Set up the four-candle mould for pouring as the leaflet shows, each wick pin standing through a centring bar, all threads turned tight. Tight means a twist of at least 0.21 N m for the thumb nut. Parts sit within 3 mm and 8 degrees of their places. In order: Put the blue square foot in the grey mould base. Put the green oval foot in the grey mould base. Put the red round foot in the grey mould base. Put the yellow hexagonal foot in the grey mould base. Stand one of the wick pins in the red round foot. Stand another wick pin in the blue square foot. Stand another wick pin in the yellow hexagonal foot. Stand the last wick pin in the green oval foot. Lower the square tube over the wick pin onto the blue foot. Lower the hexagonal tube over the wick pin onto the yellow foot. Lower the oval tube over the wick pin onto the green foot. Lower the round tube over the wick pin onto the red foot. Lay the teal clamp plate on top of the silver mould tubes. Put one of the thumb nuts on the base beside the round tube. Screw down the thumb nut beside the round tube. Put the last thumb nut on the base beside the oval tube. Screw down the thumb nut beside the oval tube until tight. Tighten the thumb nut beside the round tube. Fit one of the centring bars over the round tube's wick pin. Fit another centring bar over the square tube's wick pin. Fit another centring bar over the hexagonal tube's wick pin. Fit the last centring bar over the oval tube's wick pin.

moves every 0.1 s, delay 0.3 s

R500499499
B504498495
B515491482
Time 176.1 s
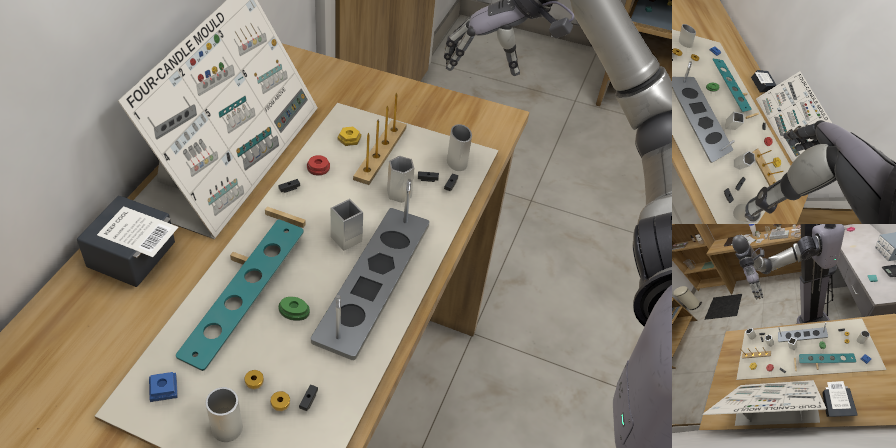C547 R554682503500600500402500519081t513490603i518589604m503590605r489590602e619690469

R498500500 B529483466
B540475452
B546471443
B547470442
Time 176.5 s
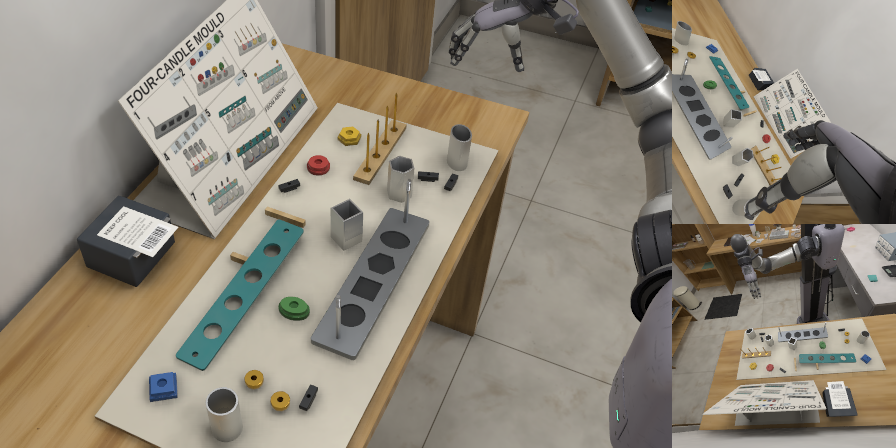C547 R558681509499600500403499524081t513490603i518589604m503590605r489590602e619690473

B543473447
B533479459
B520488475
hold
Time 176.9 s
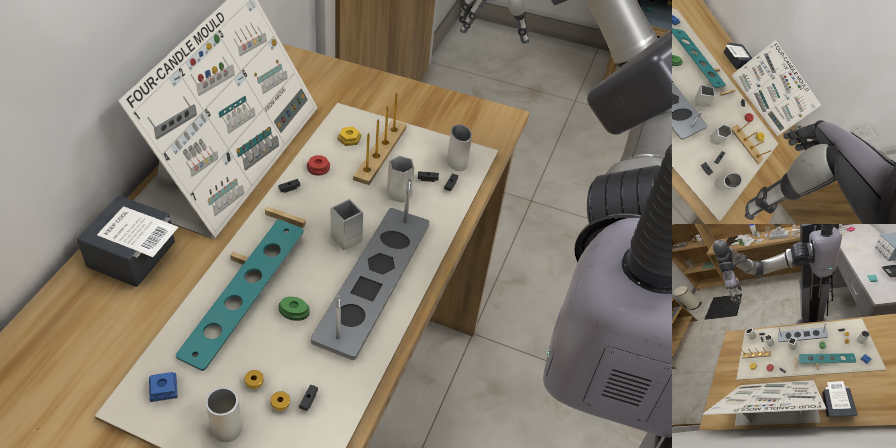C547 R565683533500600500408500539081t513490603i518589604m503590605r489590602e622690486

hold
hold
hold
hold
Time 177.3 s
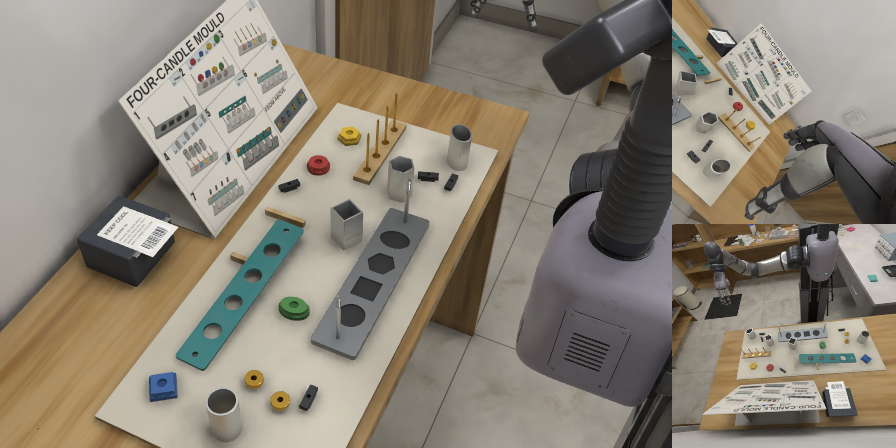C547 R568682539500600500410500543081t513490603i518589604m503590605r489590602e623690489

hold
hold
hold
R500501499
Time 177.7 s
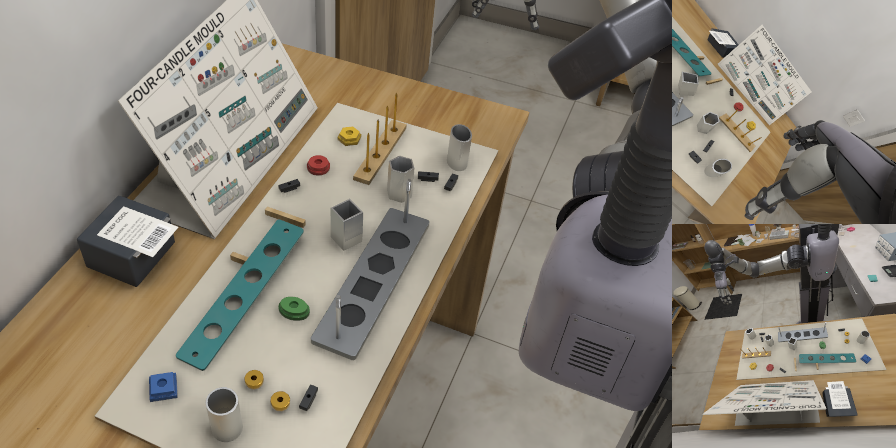C547 R569682538500600500410500543081t513490603i518589604m503590605r489590602e623690489

R499506500e500507500
R499515499e500515500
R499523499e500523500
R499530499e501529499
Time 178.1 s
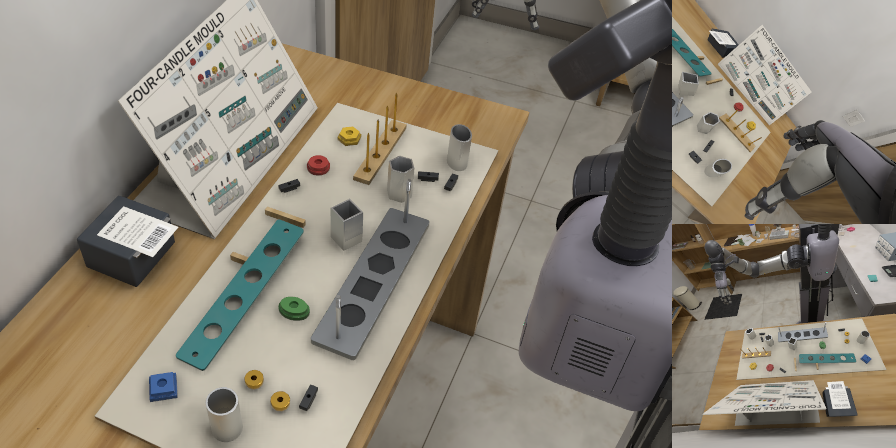C547 R569682538500600500410500543081t513490603i518589604m503590605r489590602e623690489

R500532499e502531498
R500530499e501529499
R499525499e500526500
R499524499e499525501
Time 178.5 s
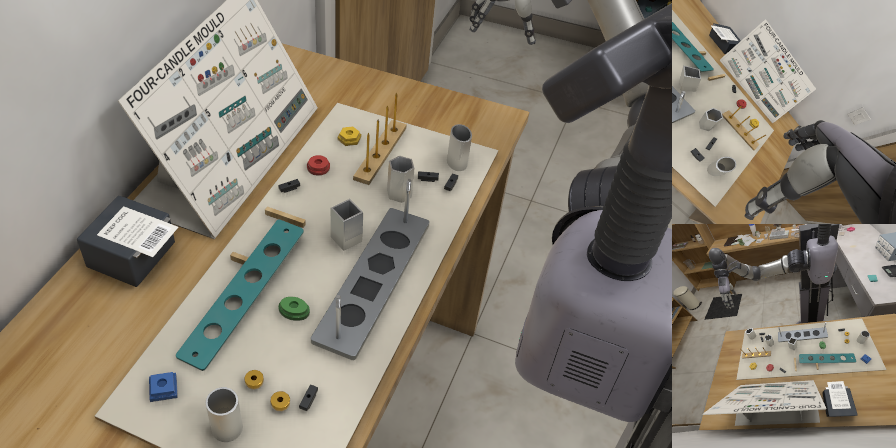C547 R568692538500600500410500543081t513490603i518589604m503590605r489590602e623700489

R499525499e500526500
R499525499e500526500
R499522499e499524501
R499515499e498518502
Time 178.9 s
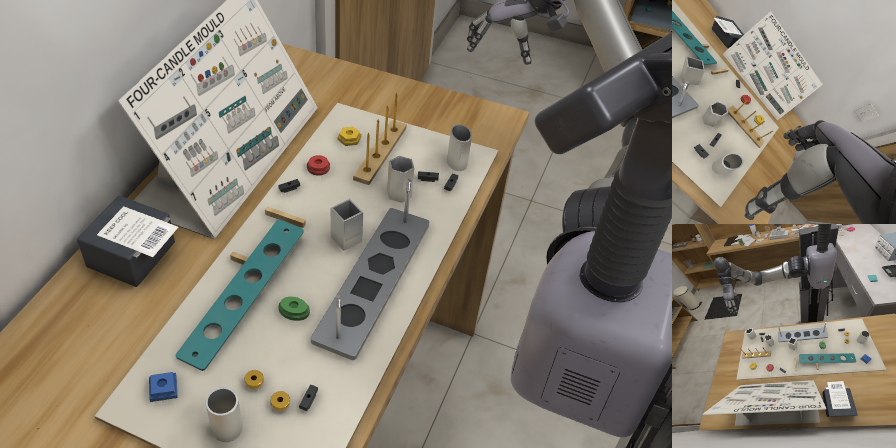C547 R568702538500600500410500543081t513490603i518589604m503590605r489590602e623709488

hold
hold
R500499499
hold
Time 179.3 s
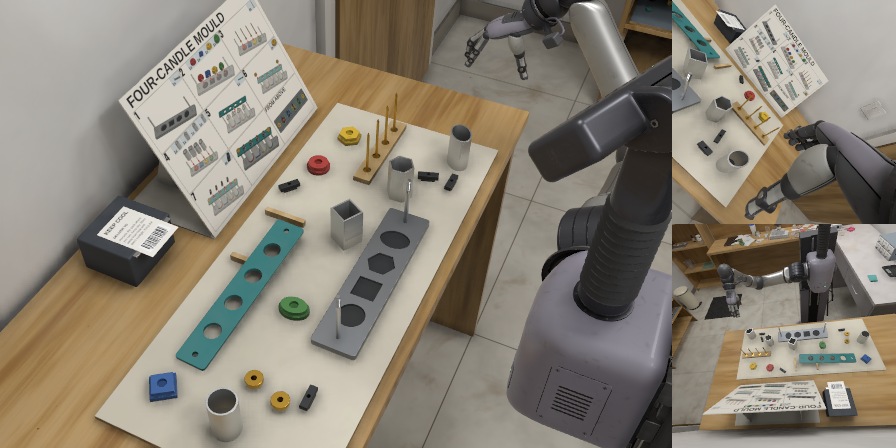C547 R568708538500600500410500543081t513490603i518589604m503590605r489590602e623715489

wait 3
Rr500495501
Ri501500500m501500500r500472498
Ri502500500m502500500r501448478
Rr502454460
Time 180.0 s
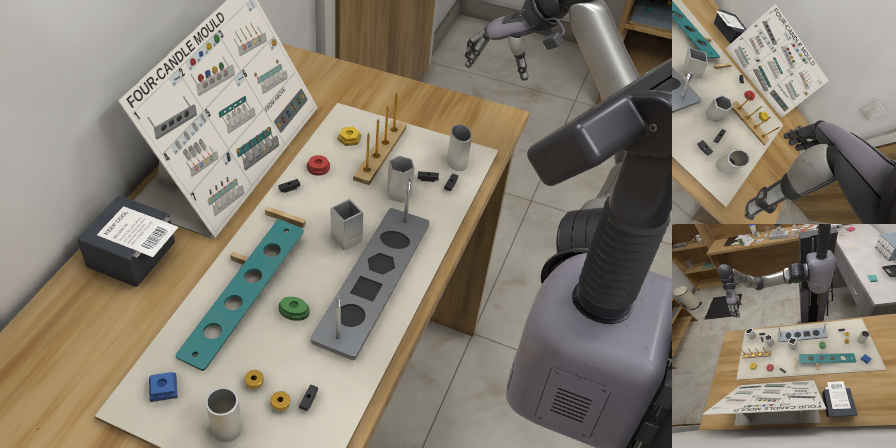C547 R569708538500600500410500543081t513490603i518589604m503590605r489589602e623716489

Rr501475459
Rr501494477
hold
Rr500500495
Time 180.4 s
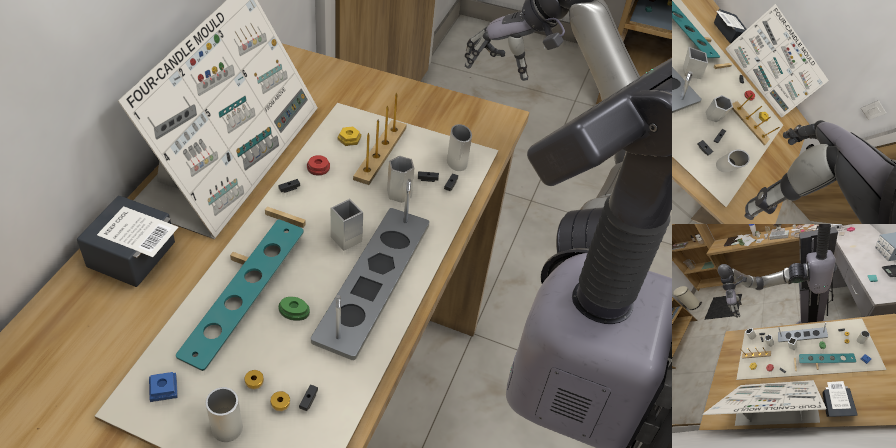C547 R569708538500600500410500543081t513490603i520589604m505590605r491536573e623716489

R497496497t500507501i500490501m500493500
R494488494t500512501i500485501m500488500
R485484486500498500500t500512501i500487500m500488500e499487503
R473486475500496500500t500505500i500496500m500490500
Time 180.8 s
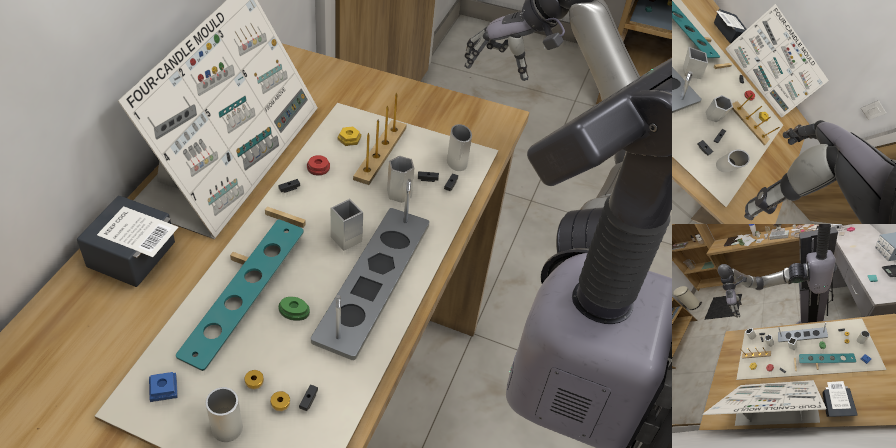C547 R569707538500600500410500543081t513491604i520586605m505588605r491534556e623716489

R461494463500495500500t500505500i500498500m500495500
R450500453500494500500i500498500m500499500
R444507448500493500500t500511500i500493500m500497500r500500499
R442512445500492500500t500502500i500499500m500499500r500500501
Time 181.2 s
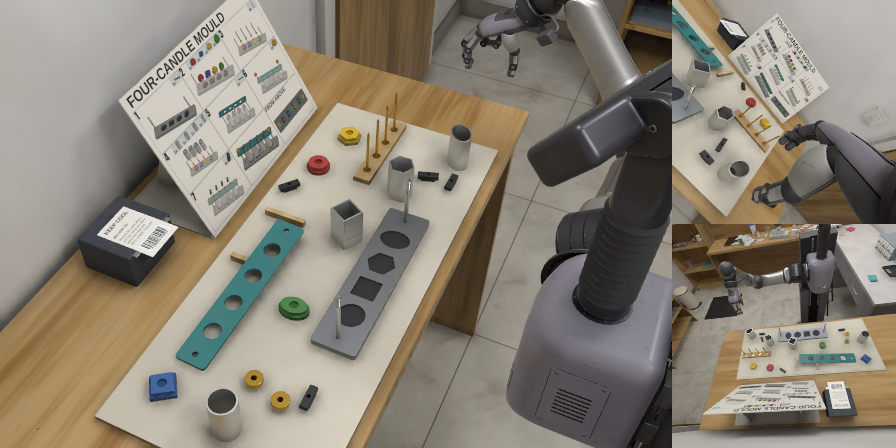C547 R563703533500600500409500540061t513502605i520575605m505575605r491534555e622713490

R442517445500492500500r500500501
R442520445499492500500i500503500
R442522445499492501500
R442523446499492501500
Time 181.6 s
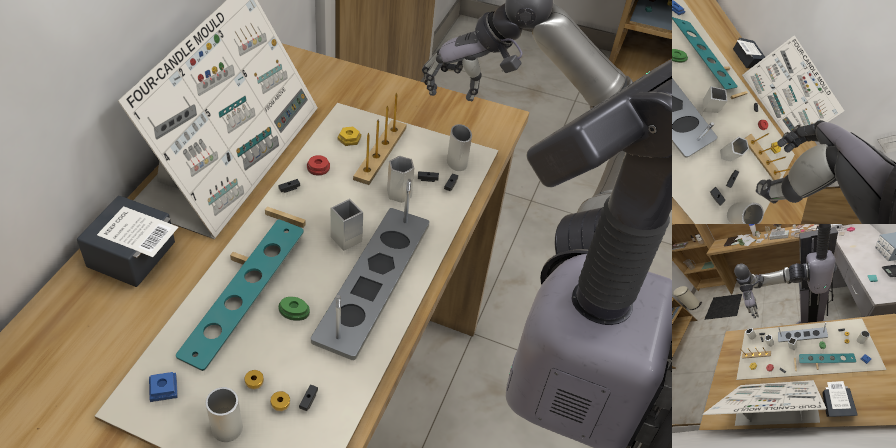C547 R544706516501600501406500533051t513508605i520571605m505573605r491534555e620710491

R443524446500493501500
R443524446500493501500
R442523445500493501500
R442523446500492501500
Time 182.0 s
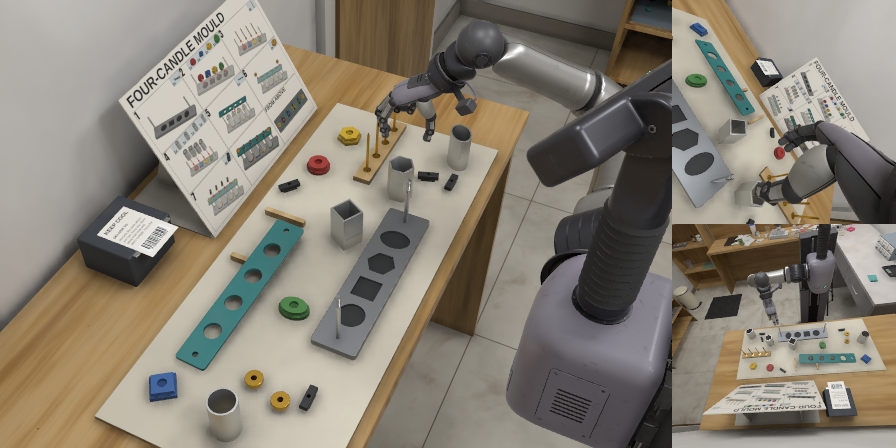C547 R524713498501600500403501524055t513506605i520573605m505573605r491534556e615704494

R442523446500492500500
R442523446500492501500
R442523446499493501500
R442523445499493501500
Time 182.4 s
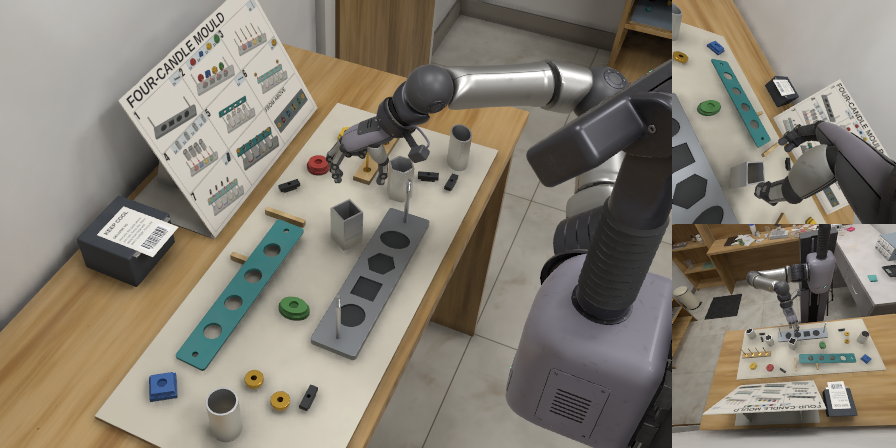C547 R505721480501600500401501516055t513506605i520573605m505573605r491534556e601692497

R443523446500493501500
R442523446500492501500
R442523446500492501500e430497470
R442522446500492501500e432505466
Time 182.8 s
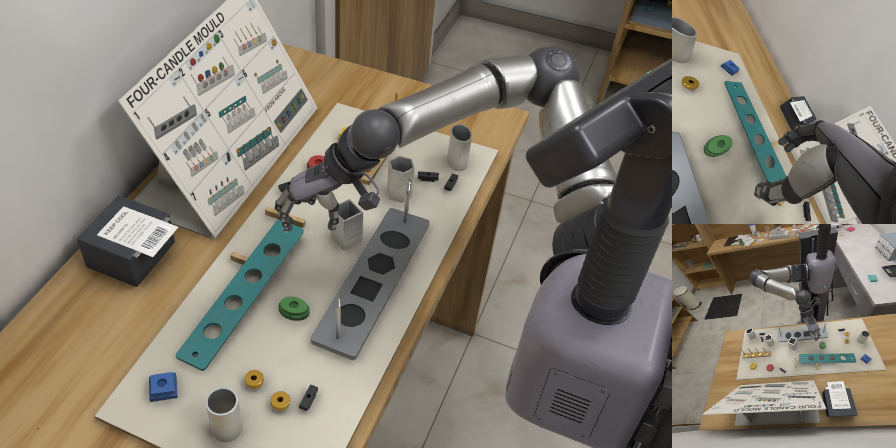C547 R485729461501600500400501507055t513506605i520573605m505573605r491534556e578681495

R442522445500492501500e435511461
R442522445500493502500e439515456
R442522445500493502500e442520451
R442522446500493502500e447526447
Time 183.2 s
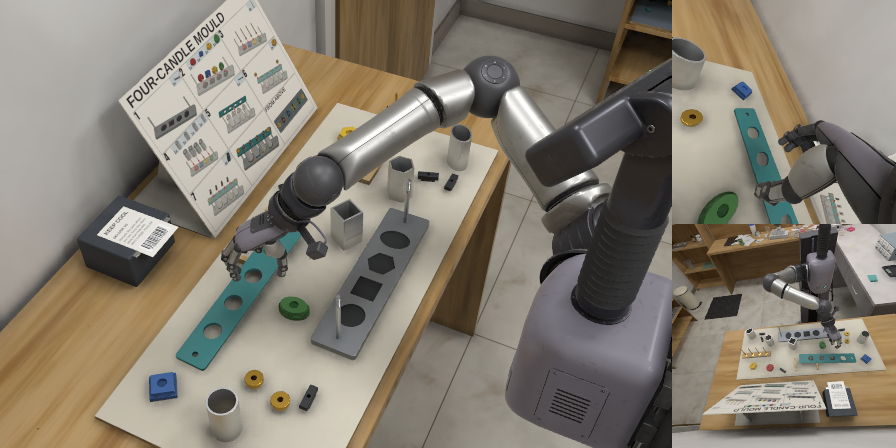C547 R466738443502600500400502498055t513506605i520573605m505573605r491534556e554679485

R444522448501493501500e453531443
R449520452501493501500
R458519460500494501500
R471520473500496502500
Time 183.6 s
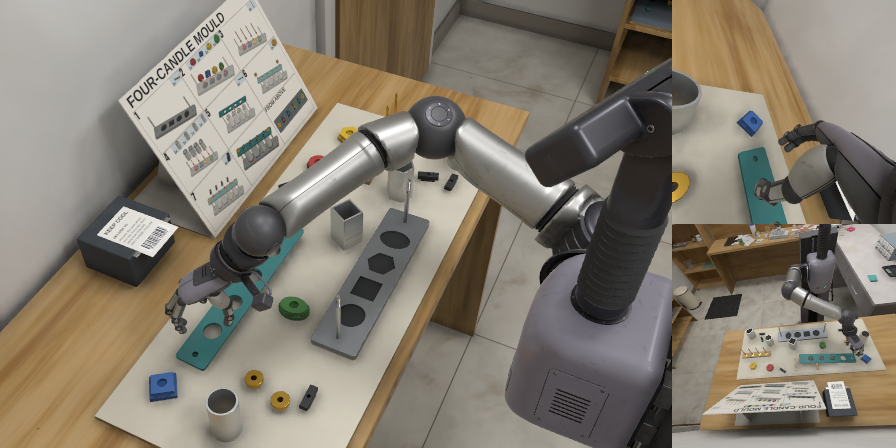C547 R446746425501600499401501489055t513506605i520573605m505573605r491534556e534685469

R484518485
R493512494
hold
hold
